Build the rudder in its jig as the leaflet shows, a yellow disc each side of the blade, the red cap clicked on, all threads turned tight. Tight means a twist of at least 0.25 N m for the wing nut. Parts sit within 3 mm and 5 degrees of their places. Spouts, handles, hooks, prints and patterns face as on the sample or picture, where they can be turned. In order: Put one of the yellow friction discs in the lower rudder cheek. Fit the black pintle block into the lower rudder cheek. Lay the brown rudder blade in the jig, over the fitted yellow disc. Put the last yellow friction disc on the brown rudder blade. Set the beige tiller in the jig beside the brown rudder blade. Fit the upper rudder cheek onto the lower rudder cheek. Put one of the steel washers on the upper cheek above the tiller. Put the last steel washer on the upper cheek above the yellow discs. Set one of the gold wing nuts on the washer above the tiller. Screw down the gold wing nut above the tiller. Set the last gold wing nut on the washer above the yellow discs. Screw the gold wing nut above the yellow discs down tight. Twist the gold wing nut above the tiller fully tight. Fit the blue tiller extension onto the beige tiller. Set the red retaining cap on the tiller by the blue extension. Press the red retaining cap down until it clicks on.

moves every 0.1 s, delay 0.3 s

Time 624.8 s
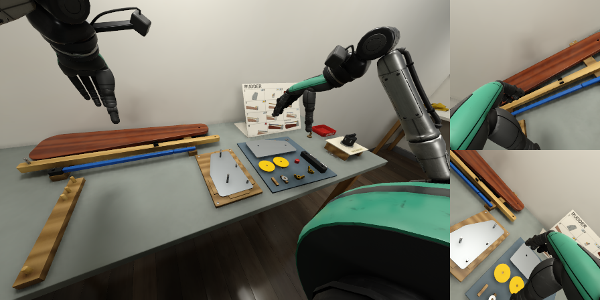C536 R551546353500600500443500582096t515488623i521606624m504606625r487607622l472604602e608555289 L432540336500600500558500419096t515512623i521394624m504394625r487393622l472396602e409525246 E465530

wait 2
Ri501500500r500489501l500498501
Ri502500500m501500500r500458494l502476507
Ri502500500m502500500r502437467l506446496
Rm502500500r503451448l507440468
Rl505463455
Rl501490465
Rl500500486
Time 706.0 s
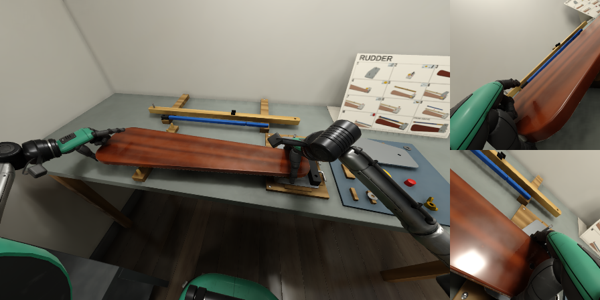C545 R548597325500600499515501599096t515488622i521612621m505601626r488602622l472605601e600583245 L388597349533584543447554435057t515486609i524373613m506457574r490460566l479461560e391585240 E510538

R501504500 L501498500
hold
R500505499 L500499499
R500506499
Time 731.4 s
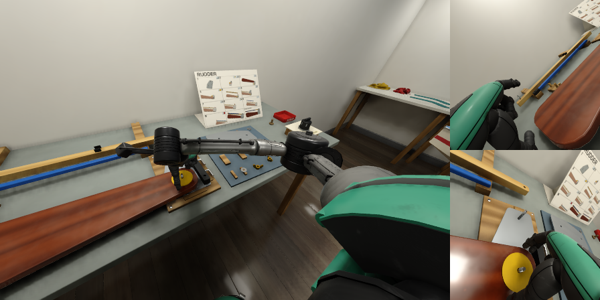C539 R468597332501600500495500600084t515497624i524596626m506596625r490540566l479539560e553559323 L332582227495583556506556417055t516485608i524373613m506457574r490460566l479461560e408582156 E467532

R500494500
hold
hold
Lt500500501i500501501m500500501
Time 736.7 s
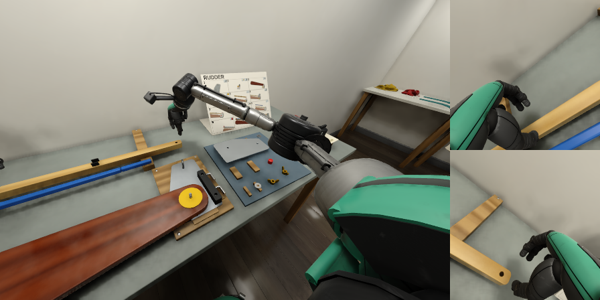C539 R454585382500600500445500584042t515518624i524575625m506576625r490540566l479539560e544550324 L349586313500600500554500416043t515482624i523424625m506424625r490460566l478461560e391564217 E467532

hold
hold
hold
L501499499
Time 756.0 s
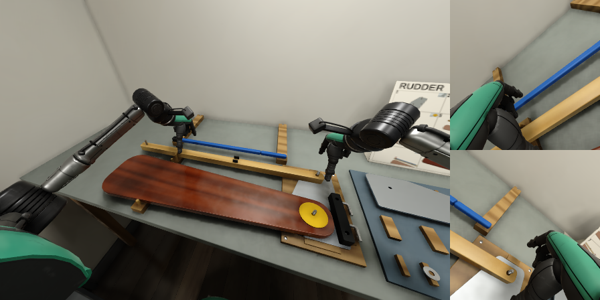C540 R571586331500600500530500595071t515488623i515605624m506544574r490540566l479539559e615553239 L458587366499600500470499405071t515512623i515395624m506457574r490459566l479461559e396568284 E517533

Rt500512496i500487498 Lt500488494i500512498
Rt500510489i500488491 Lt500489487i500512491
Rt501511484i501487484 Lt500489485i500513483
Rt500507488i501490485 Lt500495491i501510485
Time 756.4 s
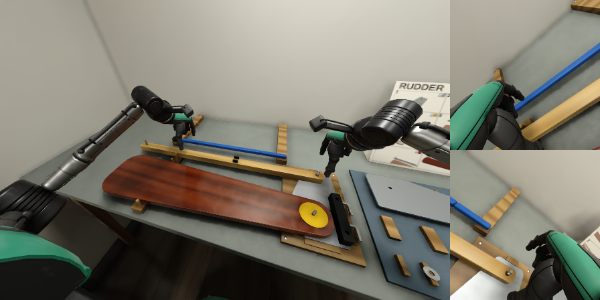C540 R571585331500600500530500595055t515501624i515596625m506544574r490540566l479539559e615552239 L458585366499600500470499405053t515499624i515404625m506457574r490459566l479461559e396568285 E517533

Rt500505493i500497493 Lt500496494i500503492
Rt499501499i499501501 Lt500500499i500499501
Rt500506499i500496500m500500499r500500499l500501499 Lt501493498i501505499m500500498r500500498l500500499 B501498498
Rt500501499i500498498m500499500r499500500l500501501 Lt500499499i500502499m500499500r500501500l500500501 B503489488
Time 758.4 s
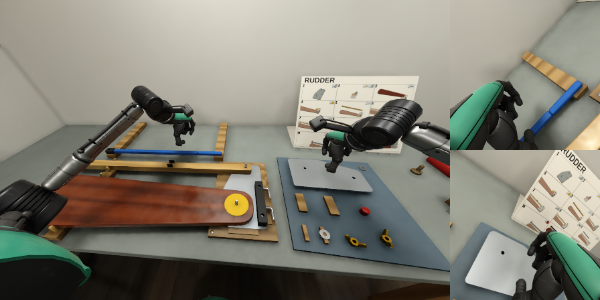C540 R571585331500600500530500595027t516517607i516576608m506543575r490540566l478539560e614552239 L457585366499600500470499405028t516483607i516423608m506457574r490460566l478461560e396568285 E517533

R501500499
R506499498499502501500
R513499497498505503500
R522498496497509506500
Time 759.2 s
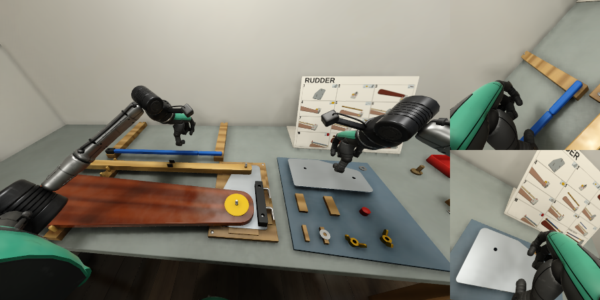C540 R576585330495600498537504593027t516517607i516576608m506543575r490540566l478539560e616552237 L458585366499600500470499405028t516483607i516423608m506457574r490460566l478461560e397568285 E517533

R546500490497519512500
R539507491498516510500e506494482
R531515492499513508500e504497485
R520520495499509505500
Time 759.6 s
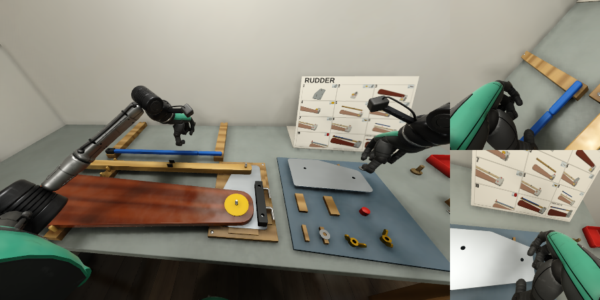C540 R595584326477597495558518580027t516517607i516576608m506543575r490540566l478539560e620551228 L458585366499600500470499405028t516483607i516423608m506457574r490460566l478461560e396568285 E517533

R511523497500505502500
R504521498500502501500
R501515499
R500507500
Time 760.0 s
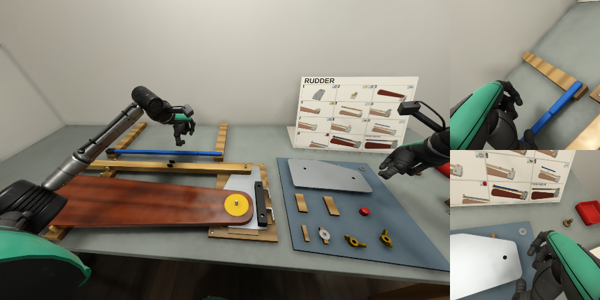C540 R608591323463593499570528566027t516517607i516576608m506543575r490540566l478539560e621550222 L458585366499600500470499405028t516483607i516423608m506457574r490460566l478461560e396568285 E517533

hold
hold
hold
L503501499499499499500
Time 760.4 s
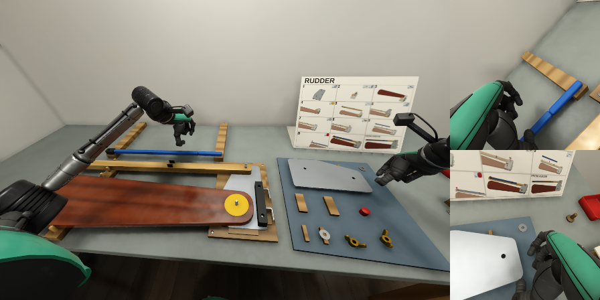C540 R609596322463593500570529565027t516517607i516576608m506543575r490540566l478539560e621552221 L458585366499600500470499405028t516483607i516423608m506457574r490460566l478461560e396568285 E517533

L512504498497498497500
L525508497494496493500e511505509
R500500500 L538511495491493490500e517504513
L550512492489491489500e524505517
L562512487487489488500e531504520
L571512482485488489500e537503523
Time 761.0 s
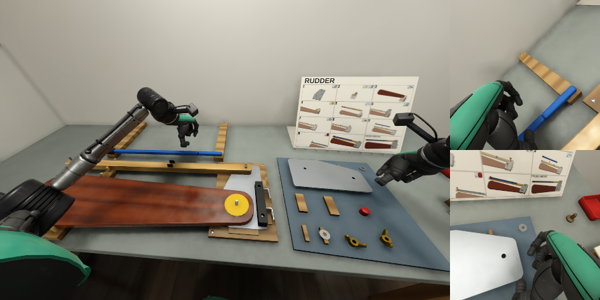C540 R609596322463593500570528565027t516517607i516576608m506543575r490540566l478539560e621552221 L463587365505600495473496404028t516483607i516423608m506457574r490460566l478461560e399569287 E517533

L577509478484487491500e542498525
L580507473484486494500e547493525
L579504469486484497500e550488523
L574502467489483500500e550483520
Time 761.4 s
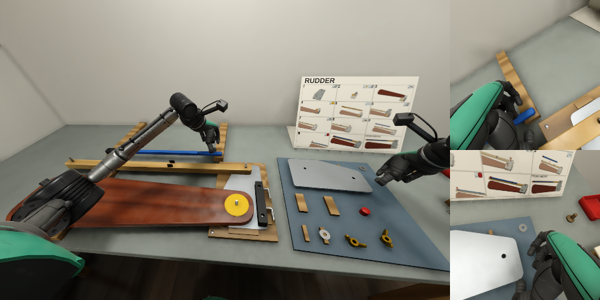C540 R609596322463593499570528565027t516517607i516576608m506543575r490540566l478539560e621552221 L490593359524595478486481403028t516483607i516423608m506457574r490460566l478461560e412571295 E517533

L566502466493483502500e549479516
L556502468497483504500e547476512
L546502472500483505500e545475508
L536502477503483506500e540475504
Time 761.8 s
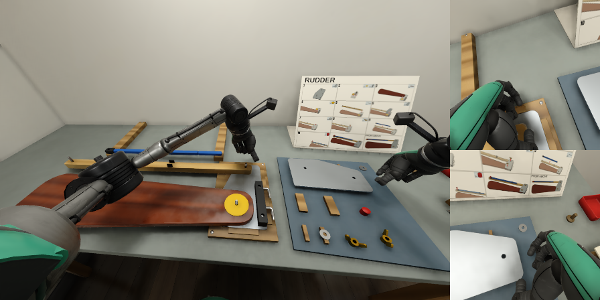C540 R609596322463593499570528565027t516517607i516576608m506543575r490540566l478539560e621552221 L525595346535587466507461408028t516483607i516423608m506457574r490460566l478461560e434566306 E517533

L527502483505484505500e535476501
L520501488506487504500e528480499
L513500492506490503500e521484498
L508499496505493502500e514489498
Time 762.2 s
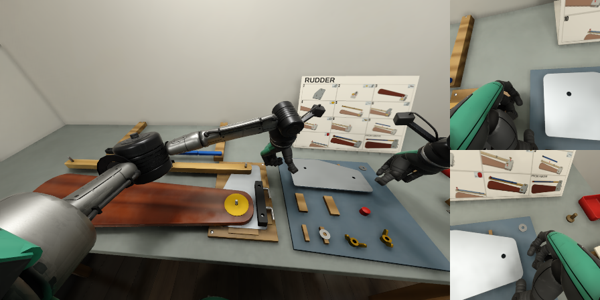C540 R609596322463593499570528565027t516517607i516576608m506543575r490540566l478539560e621552221 L546596334536590475533462414028t516483607i516423608m506457574r490460566l478461560e453555309 E517533

L504499498503496501500e507494499
hold
hold
hold
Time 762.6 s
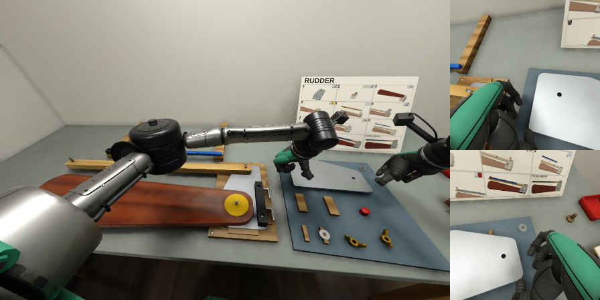C540 R609596322463593500570528565027t516517607i516576608m506543575r490540566l478539560e621552221 L553597331535593488548472417028t516483607i516423608m506457574r490460566l478461560e463548309 E517533

hold
E496501
E476503
E446507
E417511
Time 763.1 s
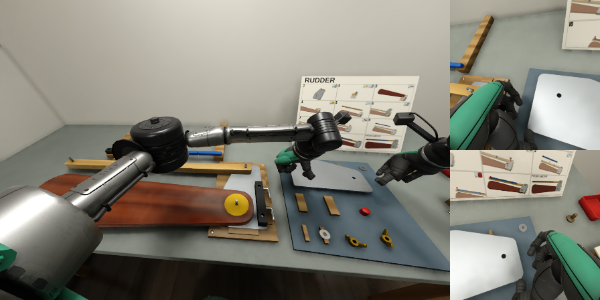C540 R609596322463593499570528565027t516517607i516576608m506543575r490540566l478539560e621552221 L553596331534593490550473418028t516483607i516423608m506457574r490460566l478461560e464547309 E517533

E403513
E411512
E439508
hold
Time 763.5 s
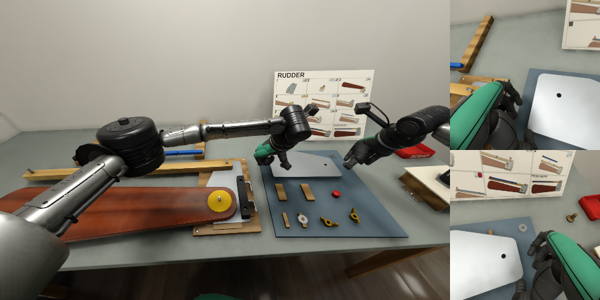C542 R590596341464593493557528577027t516517607i516576608m506543575r490540566l478539560e620551243 L533596339536593496564472428028t516483607i516423608m506457574r490460566l478461560e450547301 E507534

hold
hold
hold
hold
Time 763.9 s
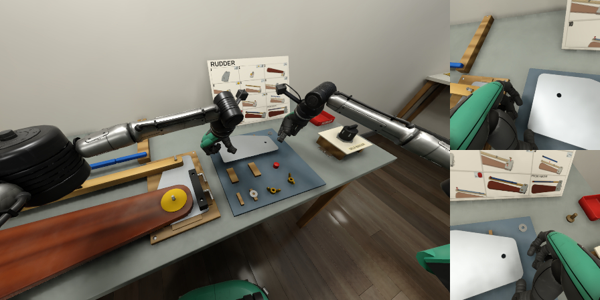C544 R550595363467593482531528591027t516517607i516576608m506543575r490540566l478539560e609550280 L497595345535593507582472451028t516483607i516423608m506457574r490460566l478461560e429546283 E489536

hold
R500502501 L500502500
R499505502 L500505501
R499510503 L500509503
R499513503500499500500 L500512504500500499500
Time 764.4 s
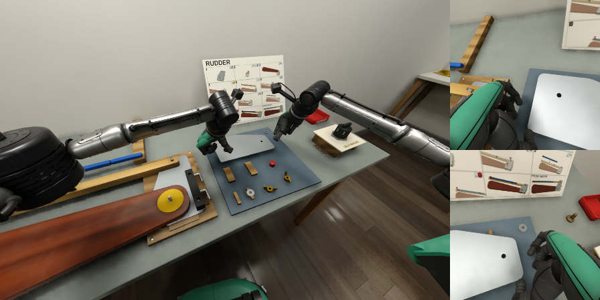C544 R548595364468593482530528591027t516517607i516576608m506543575r490540566l478539560e608550281 L495595345535593507583472452028t516483607i516423608m506457574r490460566l478461560e428546282 E488536

R499514503 L500514503
R499513503 L500513502500499500500
R500512502 L500511501
R500510500 L500509500
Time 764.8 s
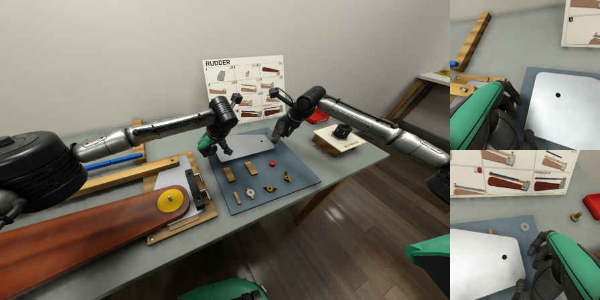C544 R548599365468593481529529591027t516517607i516576608m506543575r490540566l478539560e607552282 L495599346536593507583472452028t516483607i516423608m506457574r490460566l478461560e429548282 E488536

R499507499 L501507500
R498504499 L501505500
R498502499 L502503501
R497501499 L503501501
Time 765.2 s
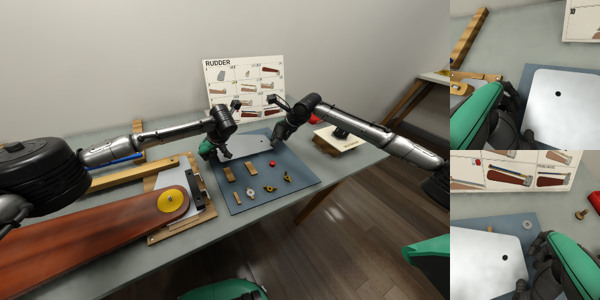C544 R548604366468593481529529591027t516517607i516576608m506543575r490540566l478539560e606554282 L495604347536593507583472452028t516483607i516423608m506457574r490460566l478461560e429550282 E488536

R496500499 L504500501
R496500498 L504499501
R496500498 L504499501
R497500498 L503499501
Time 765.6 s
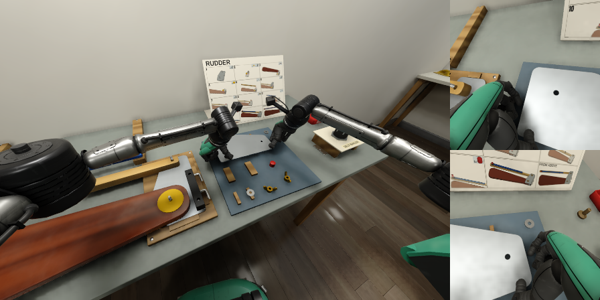C544 R547605366468593481529529591027t516517607i516576608m506543575r490540566l478539560e606554282 L496606347536593508583472452028t516483607i516423608m506457574r490460566l478461560e431551282 E488536

R497499499 L503500501
R497499499
Li500502500
R498500499i500498499
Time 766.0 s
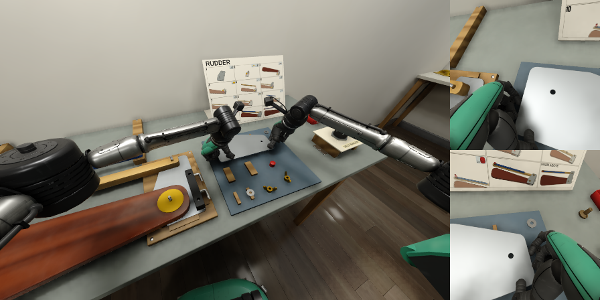C544 R545605365468593481529528591028t516517607i516578608m506543575r490540566l478539560e606554283 L497605348535593508584472453029t516483607i516422608m506457574r490460566l478461560e432551282 E488536

Li500503500
Ri501497499
Ri501496500 L502499500i500504500
hold
R498498499i501496500 L502498500i501504499
R498496499501499500500i501496500 L502496500501501500500
R498494499502499501500i501495499 L503494499502501500500
R498491499505500502500 L503491499505501501500i501504499
R497489498507500503500 L503489499508500503500i501505499e499492501
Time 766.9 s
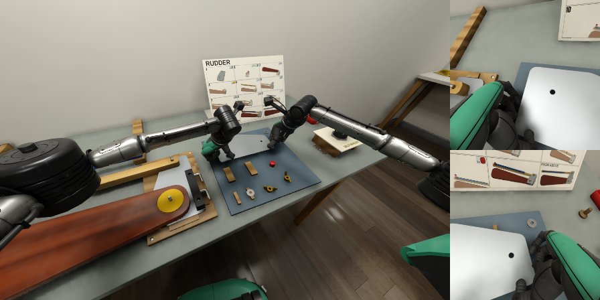C544 R545605365468593481530528591028t516517607i516578608m506543575r490540566l478539560e606554283 L497605348535593508584472453028t516483607i516422608m506457574r490460566l478461560e433551282 E488536

R497488497509499503500i501494499 L503488499509500503500e499491501
R497488498510499503500 L503489499509501503500
R496491498507499503500 L503491499507501503500
R496494498505499502500 L503494500505501502500
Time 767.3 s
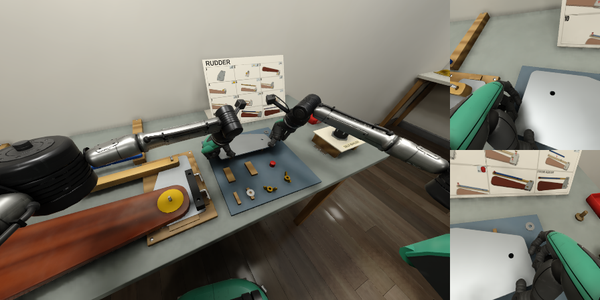C544 R545602365466593487530523593028t516517607i516578608m506543575r490540566l478539560e608553280 L498602348533593514584477451029t516483607i516422608m506457574r490460566l478461560e432549282 E488536

Li501506498
Ri501493498 L503498500
Li501507498
hold
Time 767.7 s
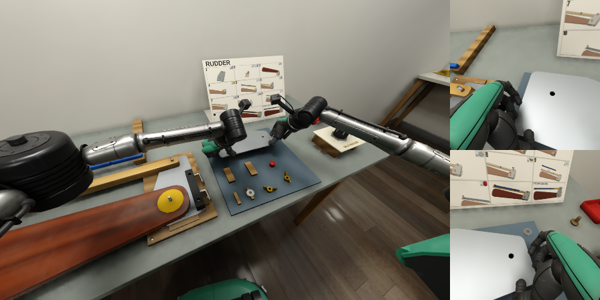C544 R545599365463593497529515595028t516517607i516578608m506543575r490540566l478539560e611552277 L498600348529593523585485450029t516483607i516422608m506457574r490460566l478461560e431548283 E488536

R496498498 L503497499
R496495499 L503494499
R496490499i501493498 L503490500i501507498
R496485500501498501500 L503486501501501500500
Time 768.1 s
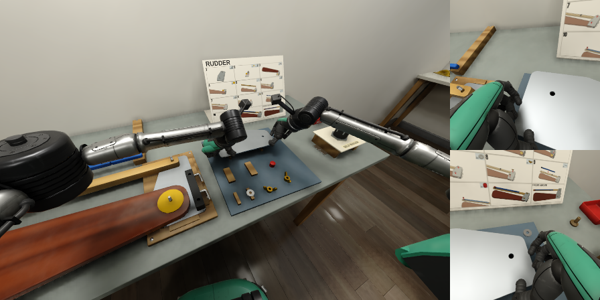C544 R545599365462593498529514595028t516517607i516578608m506543575r490540566l478539560e611552276 L498599348529593524585486450029t516483607i516422608m506457574r490460566l478461560e431548283 E488536

R495482503501497501500 L503482501501500500500i501507498
R494481508500495500500i501493499 L504480503501497500500
R493482513500492500500i501493499 L504481505500495500500i501508499
R490486519500490500500 L504486507500493500500
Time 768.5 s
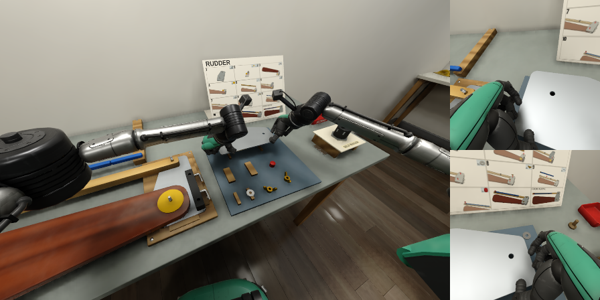C544 R545595366462592498528514595028t516517607i516577607m506543575r490540566l478539560e612551277 L498595348529592524585486450028t516483607i516423607m506457574r490460566l478461560e431546283 E488536

R489491523501489500500e484501519 L505491508500491500500
R489495523501489500500 L506494509501491500500e519494503
R490497519501490500500 L506496508501492501500
R491498513501492501500 L505497506501495501500
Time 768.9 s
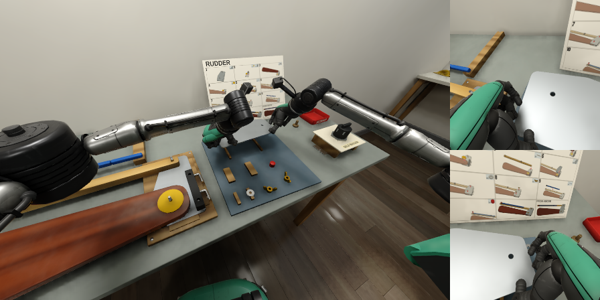C544 R543589373463593493518515597028t516517607i516577607m506543575r490540566l478539560e608551281 L498589351527592527590486459028t516483607i516423608m506457574r490460566l478461560e434544284 E488536

R492498508501494501500 L505499503500497500500i501507498
R493498503
L503498501
hold
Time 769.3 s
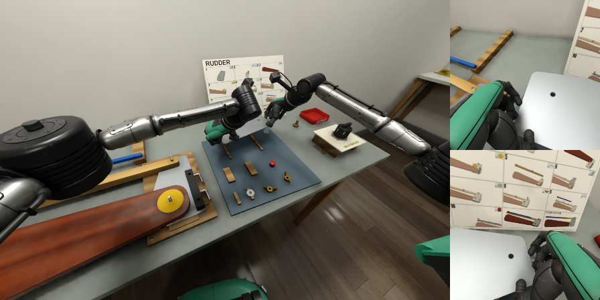C544 R541588381463592489507514599028t516517607i516577608m506543575r490540566l478539560e601552288 L498588354523593530594486470028t516483607i516423608m506457574r490460566l478461560e441542284 E488536

hold
hold
B499498503
B498494508
B496490515
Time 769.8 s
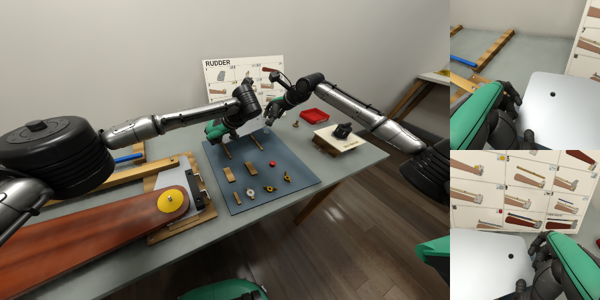C544 R541588382463592489506514599028t516517607i516577608m506543575r490540566l478539560e600552289 L499588354523593530595486471028t516483607i516423608m506457574r490460566l478461560e442542285 E488536

Lt500499499 B494486521
B493483526
Rt499500499 L504498499 B492479531
Lt500501500 B490475537
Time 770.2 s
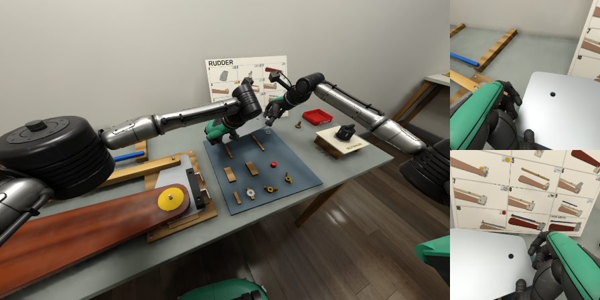C544 R541588382464592489506514599028t516517607i516577608m506543575r490540566l478539560e600552289 L499588354523593530595486471028t516483607i516423608m506457574r490460566l478461560e442542284 E488536

B489472543
Rt500499500 B488469548
B487466552
B485463556
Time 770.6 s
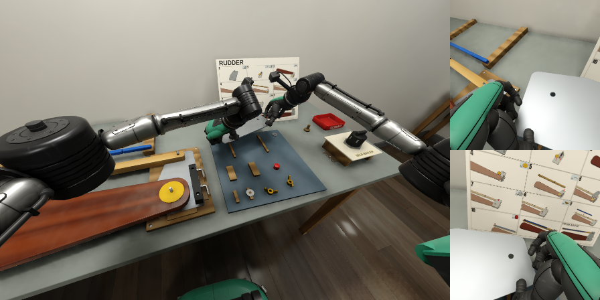C544 R541588382464592489506514599028t516518606i516577608m506543575r490540566l478539560e600552289 L499588354523593530595486471027t516482606i516424608m506457574r490460566l478461560e442542284 E488536

B485460559
B484457563
Li502506498 B484455566
B483454569
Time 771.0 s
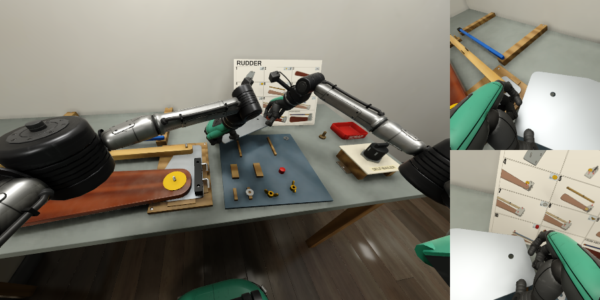C544 R541588382464592489506514599028t516517606i516577608m506543575r490540566l478539560e600552287 L499588354523593530595486471027t516483606i516424608m506457574r490460566l478461560e441542286 E488536

B483453571
Li501506498 B483452572
Ri501493498 B482451573
B482451574
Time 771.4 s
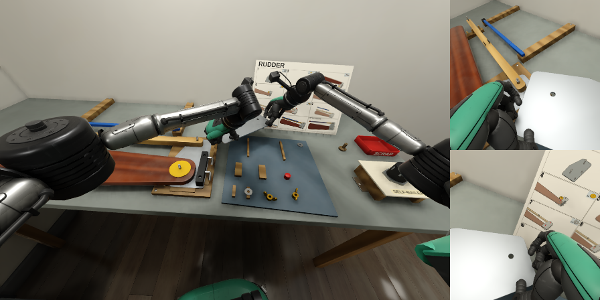C544 R541588382463592489506514599028t516517607i516577608m506543575r490540566l478539560e599552287 L498588354523593530595486471028t516483606i516423607m506457574r490460566l478461560e441542287 E488536

B482450574
B482450574
B482451573
B483453572
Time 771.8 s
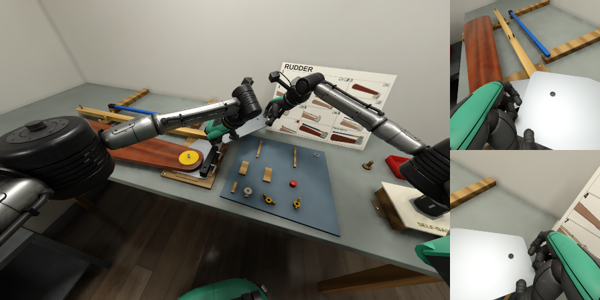C544 R541588382463592489506514599028t516517607i516577607m506543575r490540566l478539560e599552287 L498588354523593530595486471028t516483606i516423607m506457574r490460566l478461560e441542287 E488536

Lt499501500 B483454569
B484455567
Li501506499 B484457564
B485459561
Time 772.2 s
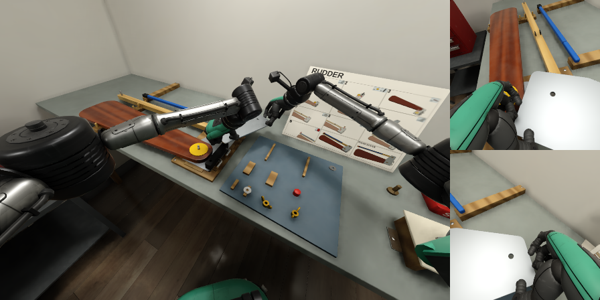C544 R541588382463592489506514599028t516517607i516577607m506543575r490540566l478539560e600552289 L498588354523593530595486471028t516483606i516423607m506457574r490460566l478461560e441542285 E488536

B485462558
Li501507499 B486464554
B487467549
Lt501500500 B489471544
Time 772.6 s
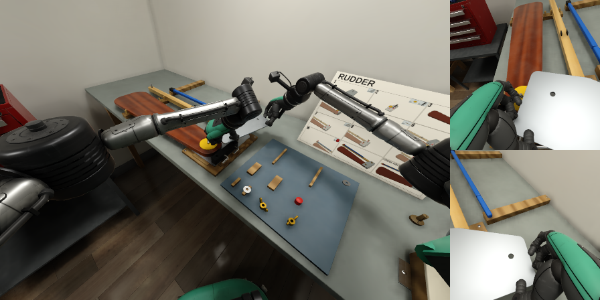C544 R541588382463592489506514599028t516517607i516577607m506543575r490540566l478539560e599552287 L498588354523593530595486471028t516483607i516423607m506457574r490460566l478461560e441542287 E488536

B490474539
B491477534
B492481529
Rt500501500 B494486523
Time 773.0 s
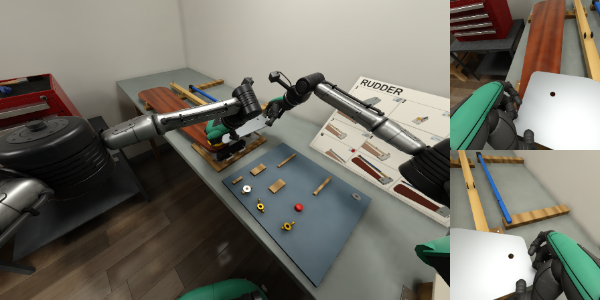C544 R541588382463592489506514599028t516517607i516577607m506543575r490540566l478539560e599552288 L498588354523593530595486471029t516483607i516423608m506457574r490460566l478461560e441542286 E488536

B496489517
B497493511
Li502508498
Rt500499500
